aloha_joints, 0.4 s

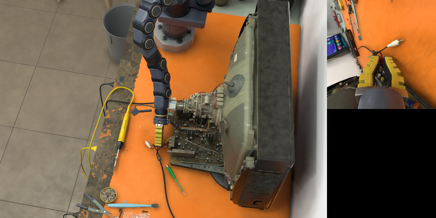R joints -16 21 29 29 160 16 61, 504 29 40, 78 8 -62, -62 2 -78, 2. Camera 1390 167 1752, -51 -7 -86, -18 98 2
[-0.272, 0.359, 0.501, 0.510, 2.789, 0.279, 1.069, 0.03]

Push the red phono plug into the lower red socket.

[-0.289, 0.358, 0.503, 0.509, 2.790, 0.277, 1.076, 0.00]
